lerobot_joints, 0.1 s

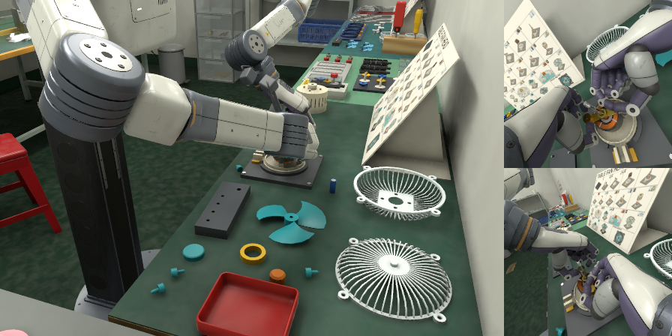R joints 64 42 -98 93 140 -36 -26, 425 -21 70, -60 51 -62, 64 77 1, 0, tips 19 39 105, 19 50 106, 6 44 71, -10 41 63, -22 39 57. L joints 76 22 -110 119 32 -92 118, 433 34 59, 0 0 -100, -98 -20 0, 11, tips 17 -28 106, 17 -66 108, 6 -43 74, -10 -40 66, -22 -39 60. Torso joints 729. Base. Camera 628 -820 459, -28 83 -48, 95 32 0
{"right_j1.pos": 63.9, "right_j2.pos": 42.2, "right_j3.pos": -97.6, "right_j4.pos": 92.8, "right_j5.pos": 139.9, "right_j6.pos": -35.8, "right_j7.pos": -25.9, "right_grip.pos": 0, "right_thumb_x.pos": 19.4, "right_thumb_y.pos": 38.7, "right_thumb_z.pos": 105.1, "right_index_x.pos": 19.5, "right_index_y.pos": 50.4, "right_index_z.pos": 106.3, "right_middle_x.pos": 6.0, "right_middle_y.pos": 43.8, "right_middle_z.pos": 71.0, "right_ring_x.pos": -10.1, "right_ring_y.pos": 40.9, "right_ring_z.pos": 62.7, "right_little_x.pos": -21.5, "right_little_y.pos": 39.5, "right_little_z.pos": 57.0, "left_j1.pos": 75.7, "left_j2.pos": 21.6, "left_j3.pos": -110.1, "left_j4.pos": 119.1, "left_j5.pos": 32.1, "left_j6.pos": -91.9, "left_j7.pos": 118.3, "left_grip.pos": 12, "left_thumb_x.pos": 17.5, "left_thumb_y.pos": -28.2, "left_thumb_z.pos": 106.3, "left_index_x.pos": 17.4, "left_index_y.pos": -65.7, "left_index_z.pos": 107.7, "left_middle_x.pos": 6.3, "left_middle_y.pos": -43.4, "left_middle_z.pos": 74.1, "left_ring_x.pos": -9.6, "left_ring_y.pos": -40.0, "left_ring_z.pos": 65.8, "left_little_x.pos": -21.7, "left_little_y.pos": -39.2, "left_little_z.pos": 59.9, "t1.pos": 729.0, "forward.pos": 0.0, "left.pos": 0.0, "turn_left.pos": 0.0}

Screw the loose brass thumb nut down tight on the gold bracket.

{"right_j1.pos": 62.9, "right_j2.pos": 42.0, "right_j3.pos": -97.6, "right_j4.pos": 91.7, "right_j5.pos": 140.1, "right_j6.pos": -36.0, "right_j7.pos": -26.7, "right_grip.pos": 0, "right_thumb_x.pos": 17.8, "right_thumb_y.pos": 40.2, "right_thumb_z.pos": 105.5, "right_index_x.pos": 19.1, "right_index_y.pos": 49.0, "right_index_z.pos": 106.5, "right_middle_x.pos": 5.9, "right_middle_y.pos": 43.7, "right_middle_z.pos": 71.4, "right_ring_x.pos": -10.2, "right_ring_y.pos": 41.0, "right_ring_z.pos": 63.2, "right_little_x.pos": -20.7, "right_little_y.pos": 39.7, "right_little_z.pos": 57.5, "left_j1.pos": 71.3, "left_j2.pos": 16.2, "left_j3.pos": -104.4, "left_j4.pos": 112.8, "left_j5.pos": 38.7, "left_j6.pos": -105.4, "left_j7.pos": 132.8, "left_grip.pos": 12, "left_thumb_x.pos": 18.0, "left_thumb_y.pos": -28.6, "left_thumb_z.pos": 106.2, "left_index_x.pos": 17.4, "left_index_y.pos": -65.6, "left_index_z.pos": 107.6, "left_middle_x.pos": 6.3, "left_middle_y.pos": -43.5, "left_middle_z.pos": 74.7, "left_ring_x.pos": -9.6, "left_ring_y.pos": -40.7, "left_ring_z.pos": 65.6, "left_little_x.pos": -21.6, "left_little_y.pos": -39.3, "left_little_z.pos": 60.0, "t1.pos": 728.8, "forward.pos": 0.0, "left.pos": 0.1, "turn_left.pos": 0.0}
